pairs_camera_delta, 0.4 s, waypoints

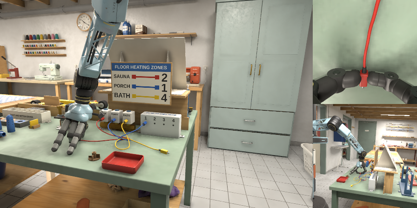R -352 163 845, -21 96 17, -4 16 -99, 7, tips 0 -18 157, 30 121 161, 0 13 159, -30 118 162. Camera 334, 1 -98 -20

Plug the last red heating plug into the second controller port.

position x=+2 y=-29 z=-5 rotation rx=+0.2 ry=+0.0 rz=+0.3 grip=-7 thumb thumb_x=+0 thumb_y=+17 thumb_z=-9 index index_x=+0 index_y=-10 index_z=+8 middle middle_x=+0 middle_y=-26 middle_z=-18 ring ring_x=+0 ring_y=-8 ring_z=+6
